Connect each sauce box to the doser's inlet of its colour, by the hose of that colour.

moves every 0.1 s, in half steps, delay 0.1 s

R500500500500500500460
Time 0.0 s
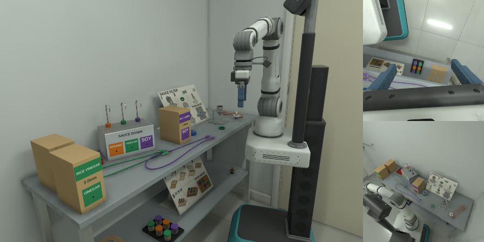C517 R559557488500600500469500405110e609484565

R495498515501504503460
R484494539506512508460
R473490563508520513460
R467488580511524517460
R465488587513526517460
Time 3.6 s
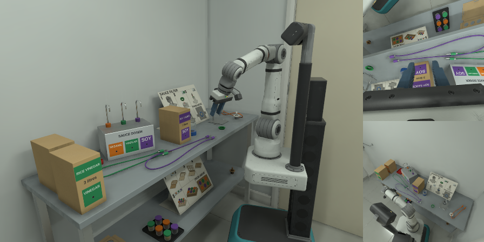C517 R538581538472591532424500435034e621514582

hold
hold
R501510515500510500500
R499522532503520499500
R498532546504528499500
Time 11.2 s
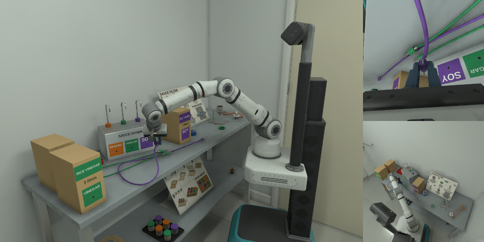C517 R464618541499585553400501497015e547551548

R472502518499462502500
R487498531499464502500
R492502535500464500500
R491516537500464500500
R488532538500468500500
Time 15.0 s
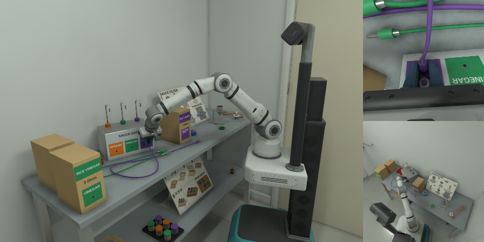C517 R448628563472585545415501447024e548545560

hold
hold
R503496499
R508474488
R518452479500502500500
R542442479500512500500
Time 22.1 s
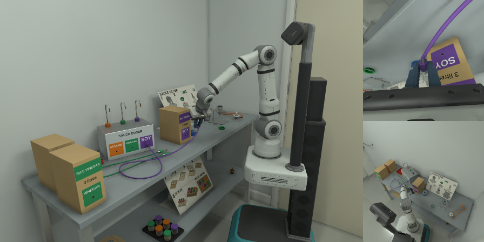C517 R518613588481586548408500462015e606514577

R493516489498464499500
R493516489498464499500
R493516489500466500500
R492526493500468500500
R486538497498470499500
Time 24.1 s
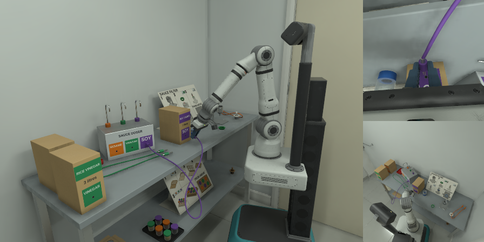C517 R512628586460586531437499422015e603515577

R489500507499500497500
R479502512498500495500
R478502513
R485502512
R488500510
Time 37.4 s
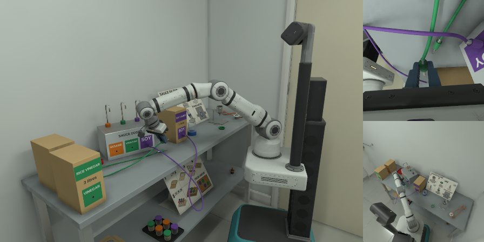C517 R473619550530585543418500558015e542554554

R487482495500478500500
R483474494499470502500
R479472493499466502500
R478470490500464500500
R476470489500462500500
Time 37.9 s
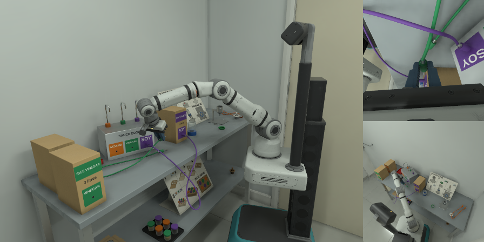C517 R470615549521585549408499540015e544552553

R474476491499462502500
R470484489499462502500
R464496487500462500500
R460504488500464500500
R455510488499464502500
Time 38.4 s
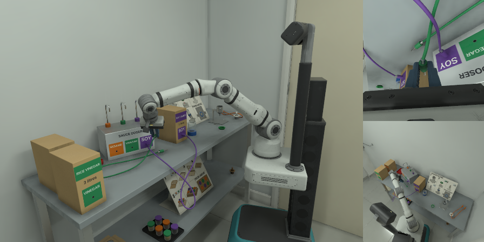C517 R462610546503585553400500505015e546551550

R453514488499464502500
R452518485500462500500
R452520485500462500500
R452518485499464502500
R452518485497464501500
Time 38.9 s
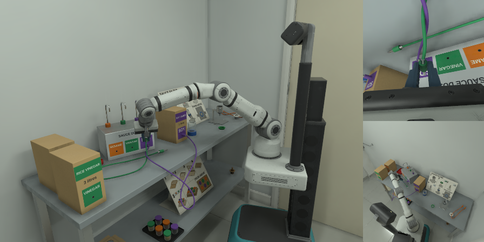C517 R449614543485584551404500471015e543555549

R452532491497466501500
R454548498500470500500
R466552507500480500500
R480550510
R493530508499498502500
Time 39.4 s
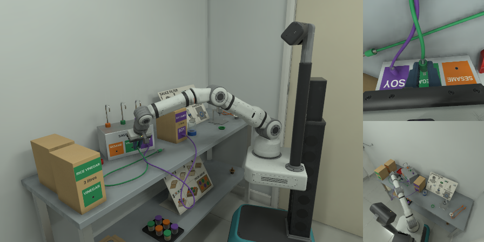C517 R437624541471585544416500445015e539560549

R499510504
hold
hold
hold
R495498509498502499500
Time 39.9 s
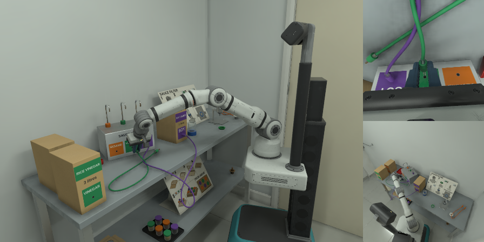C517 R436628543470585544417499444015e539561550

R488498515499502497500
R488500517499502497500
R491500514
R493498514
R490500516
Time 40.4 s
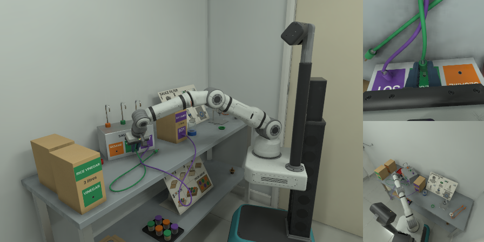C517 R434628546472586543416500445015e537563551

R487500519
R485500524
R480500531
R480500533
R482500527
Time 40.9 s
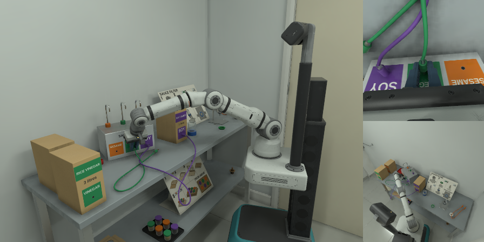C517 R431628550472586543416500446015e535565554

hold
hold
hold
hold
R495500509
R499500504
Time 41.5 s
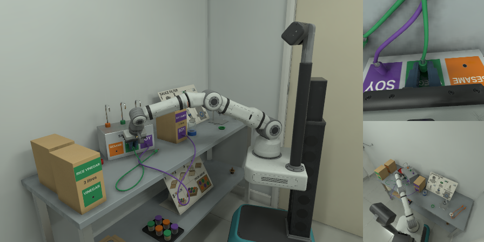C517 R430628552473586543416500446015e534566554

R500500500
R503500497
hold
hold
hold
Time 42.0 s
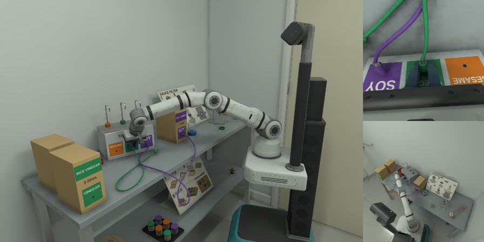C517 R430628552471585544416500445015e534565554

hold
hold
hold
R501500498
R500500500500500500519
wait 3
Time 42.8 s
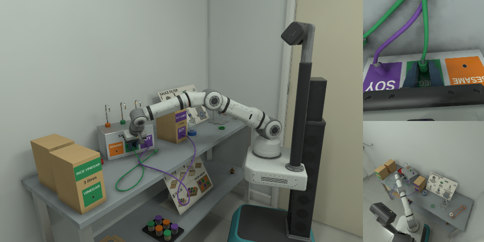C517 R430628552471585544416500445025e534565554

R503494499
R508472488
R519448477
R541434474500502500500
R562432482
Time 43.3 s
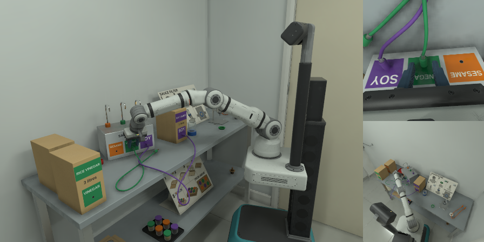C517 R432622550471585544416500445034e536563553

R579436492499504497500
R593444501497504497500
R598450512497504497500
R600454523496504499500
R597462537497504497500
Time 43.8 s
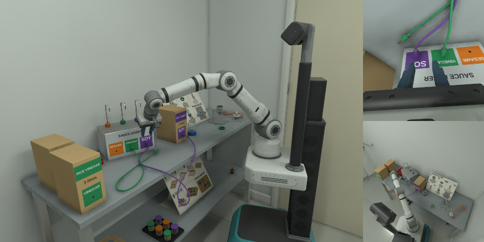C517 R453606549473586543415500448034e554540556

R594470551497504497500
R588478563495502496500
R583484572495502496500
R579488575495502496500
R579490577495502496500
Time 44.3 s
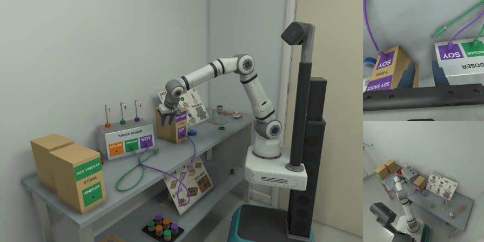C517 R478599563476588540414499450034e577523567

R578490579495502496500
R579490577495502496500
R579490577495502496500
R579488577496502494500
R579488577495502496500
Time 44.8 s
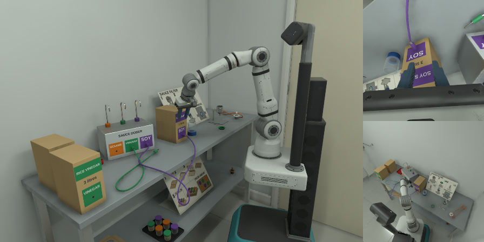C517 R499597584479591536413499451034e599515577

R577490576495502496500
R578490579495502496500
R576490578497502497500
R578488579497502497500
R578488579497502497500
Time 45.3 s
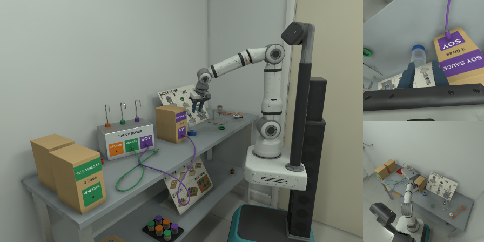C517 R520594606482593532412499452034e620514580

R575490580497502497500
R575490582497502497500
R573490581
R575490582499502497500
R574490584499502497500
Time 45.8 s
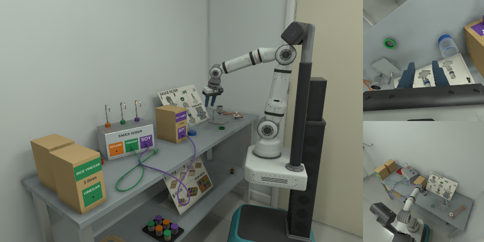C517 R541591627484594528412499453034e633515573

R574490584499502496500
R575490582499502496500
R575488582499504497500
R577488581
R581490578501502498500
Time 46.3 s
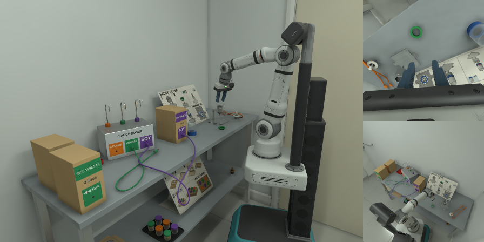C517 R562589649486595527411499455034e631515566

R583492576501502498500
R586492575
R586492573499502497500
R587490572501504498500
R590492570501504498500
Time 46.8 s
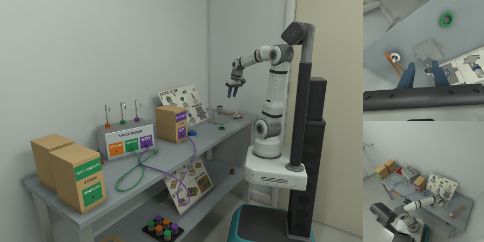C517 R584587669486596526410499456034e622514568

R591492567
R591492567501502498500
R587492565
R574494554501502498500
R557496542
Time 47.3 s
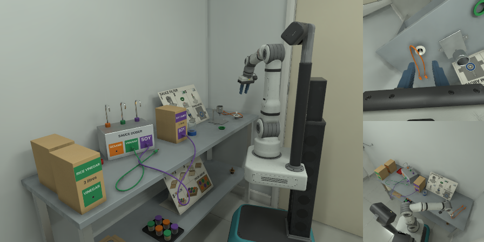C517 R610584688487596526409499458034e618514582

R530498523
R509498510
hold
hold
R486510522502498501500
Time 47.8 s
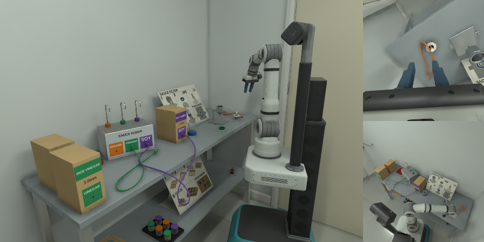C517 R616584693488596526409500458034e619514586

R470518549504494501500
R457528572505492504500
R452530581507490505500
R448532586508490503500
R446534587507490505500
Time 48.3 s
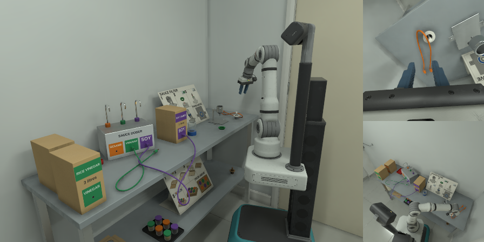C517 R608589706484594529412500453034e618515598

R446536585509488505500
R450538586509488505500
R449544582509490505500
R453554579507490505500
R455562571507490505500
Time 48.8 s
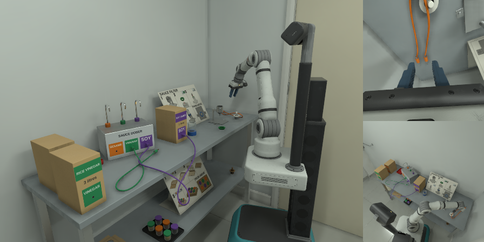C517 R593599729478592533417500445034e615522620

R459568568509492505500
R460572564509492505500
R464570559507492505500
R470560549507494505500
R478546537505496504500
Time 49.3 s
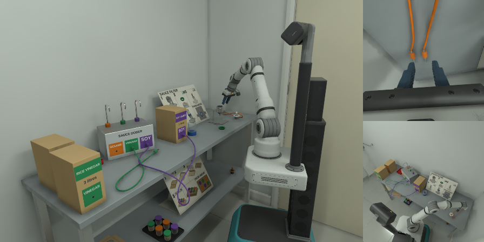C517 R582618747471589536422500438034e611534640

R489524519
R497508508502498501500
hold
hold
R492518506500500500495
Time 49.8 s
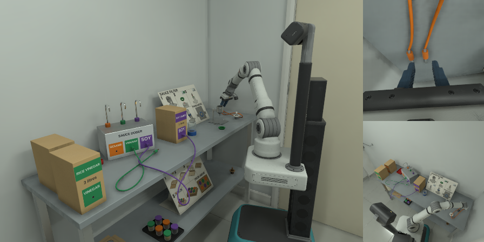C517 R579624752469588537423500436034e610538645

R483536513
R479550518500498500500
R479550518
R484542515
R487534512
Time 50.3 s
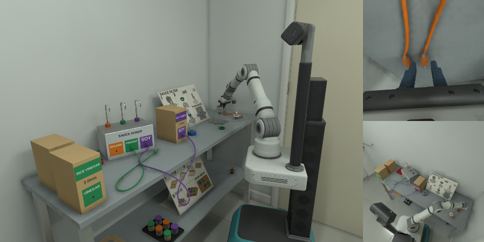C517 R575633755469588537424500435029e607544651

R494520506
hold
R499504502
R499504502500500500471
hold
hold
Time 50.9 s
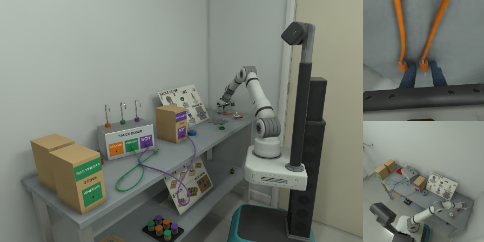C517 R573637757469588537424500435029e606546653

hold
hold
hold
R499500502
R499478504498496499500
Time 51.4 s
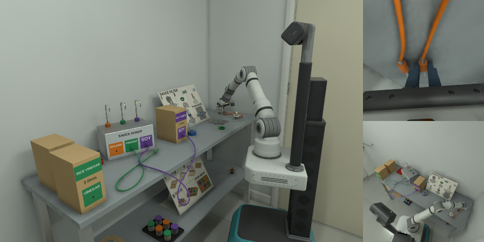C517 R573637757469587537424500435015e606546653

R496452505499490497500
R495448507498480495500
R494458511494470494500
R496450511492470493500
R502426505492472493500
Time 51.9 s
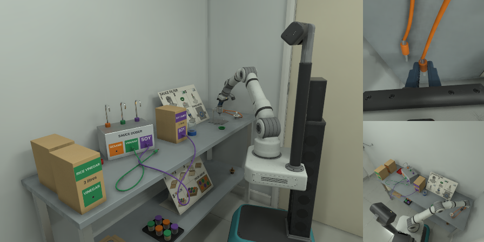C517 R572627759467590528436500423015e606548654

R507408498496482494500
R512402496497494497500
R514396490499502497500
R517396487499506497500
R520398486500508500500
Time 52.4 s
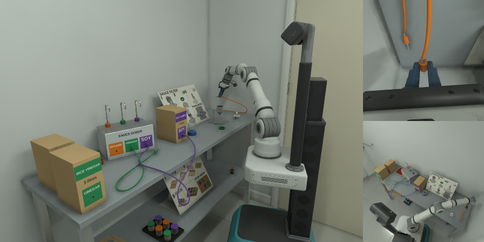C517 R575601758468592522444500417015e608547654

R525400483500510500500
R528400482501512503500
R528402480503514503500
R531404479503514503500
R530408477503514503500
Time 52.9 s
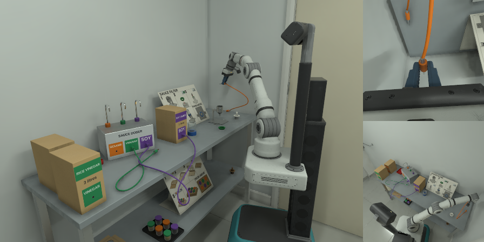C517 R582574753469591527435501424015e610541648

R526424482503512503500
R520442486501510503500
R509470493499506502500
hold
hold
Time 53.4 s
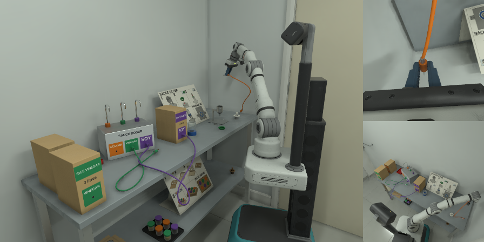C517 R587558749469590531429500430015e613537644

hold
hold
hold
hold
hold
hold
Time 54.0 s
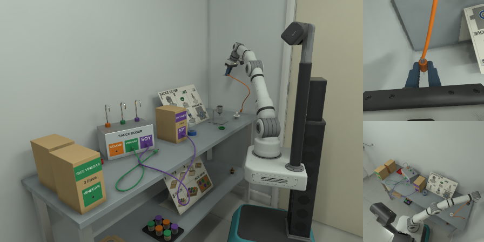C517 R587558749469590531429500430015e613537644

hold
hold
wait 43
R513478492504502501500
R528454482505506504500
R542430472507508505500
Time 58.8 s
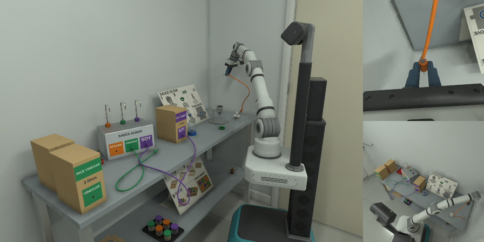C517 R588557749469590532428500430015e613536643

R547424470506510506500
R549420464506512506500
R548418460509516505500
R541426457507524505500
R535436455505530504500
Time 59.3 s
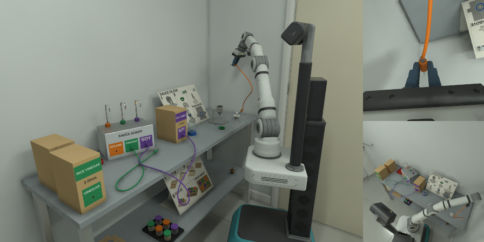C517 R600537740468585542421500439015e619529633

R527450459504532501500
R520462461502534501500
R513468462502536501500
R514470460502536501500
R511472457502534501500
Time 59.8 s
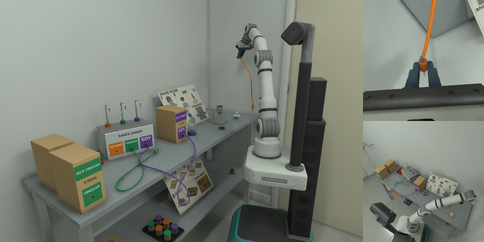C517 R607524729481583553406500466015e619521617

R505474455500534500500
R494480451500534500500
R485486446498534499500
R479490441498534499500
R474494442498534499500
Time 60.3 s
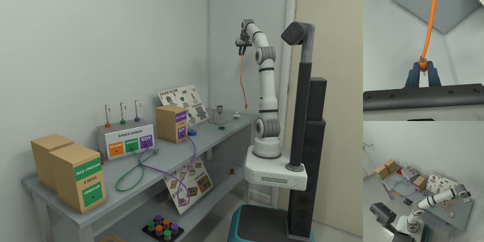C517 R607518716498582557400500498015e616516603

R476498449498528499500
R482498462498520499500
R492498480498512499500
R498498493
R500500500499500502500
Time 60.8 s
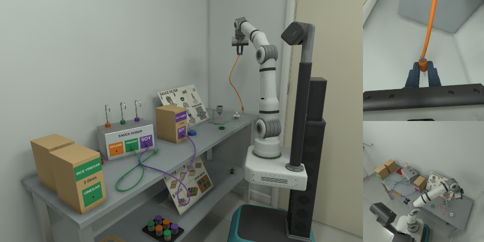C517 R602517704512583555402501520015e615515594

hold
hold
hold
hold
hold
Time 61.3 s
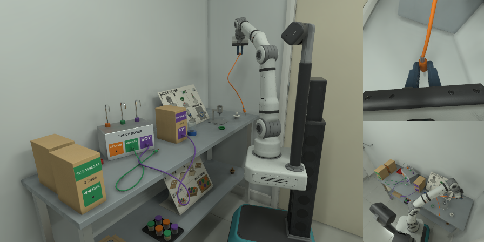C517 R602517704511583555402500520015e615515594

hold
B500500501
B499500506
B497500514
B495500527
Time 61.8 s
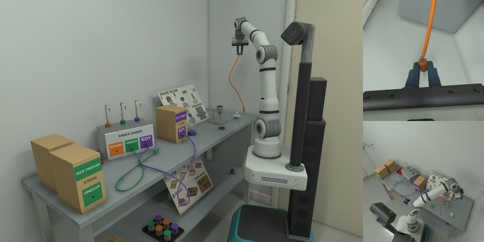C517 R602517704511583555402500520015e615515594

B492500539
R498500499 B490500550
R501500498 B489500561
R496500499 B488499571
B486499582
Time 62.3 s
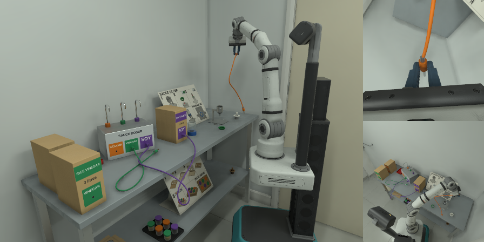C517 R593517699506583556401500510015e617515591

R502500501500498500500 B485499591
B484499599
R497500497 B483497605
B482497611
B482497613
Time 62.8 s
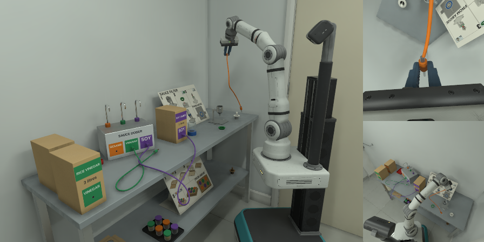C517 R574517685492583556401500486015e623515585

B481495615
B482496615
B482497615
B479492610
B481496598
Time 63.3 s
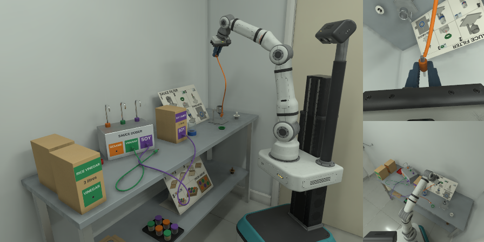C517 R550516655475582551411501455015e629515579

R499500497 B484500589
B484495584
B486496577
R500500500 B490499568
B490496562
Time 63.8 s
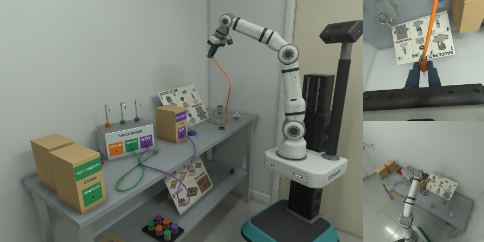C517 R541517631462583540427499432015e638515576

B491496552
R499502502 B494498542
B495497534
B497497526
R499500502
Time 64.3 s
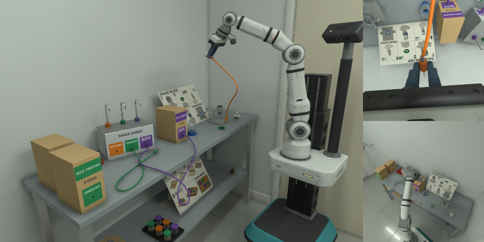C517 R538516614456583535438500422015e642515576

R501498498500502500500 B503496510
B507497507
R500500500 B512497506
B517497506
B521497506
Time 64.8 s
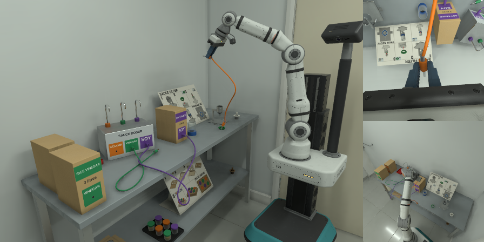C517 R536516610456583534439500421015e640515574

B525497506
B530497507
B535498508
B539498509
B542498509
